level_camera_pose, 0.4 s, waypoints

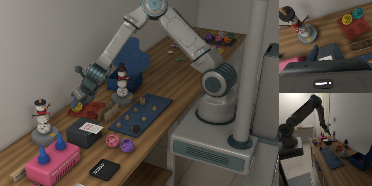R -277 781 1399, -45 81 37, 64 0 77, 44. Base. Camera 952, 0 46 89, 100 1 0
R431695600455581537564500577044 B500500500

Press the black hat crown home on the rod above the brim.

R465709602467581548582500557044
